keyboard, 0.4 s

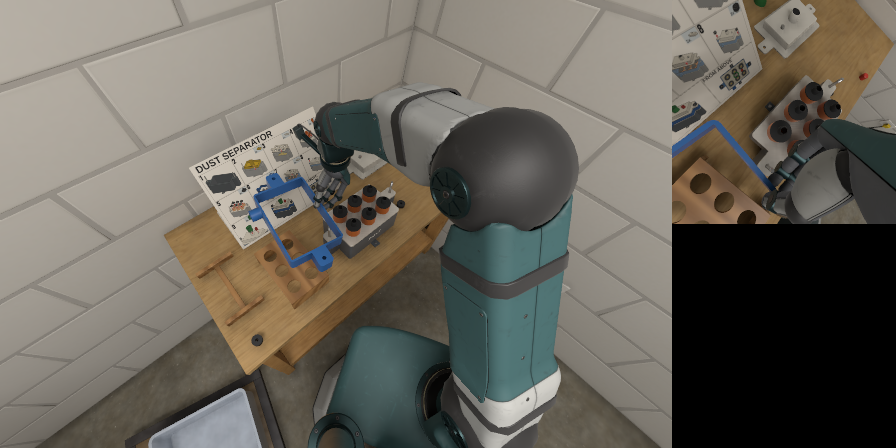R -36 577 419, -46 80 -39, 62 60 50, 5, tips 16 32 124, 21 52 125, 4 52 125. Base. Head 21 58. Camera 826, 0 85 53, 100 0 0

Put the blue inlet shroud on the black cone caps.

> d9 f1 w19 i1 q13 x5
